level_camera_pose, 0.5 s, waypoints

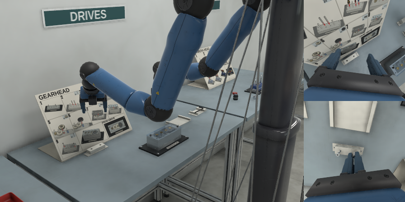R 38 615 1627, 0 100 0, -37 0 -93, 9. L -252 483 1277, -6 87 50, 99 0 13, 80. Base. Camera 677, 0 33 94, 100 1 0
R509654657500600500463500407009 L437621569494587550599500513080 B500500500

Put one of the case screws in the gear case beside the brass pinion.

R510640656500600500465500406000
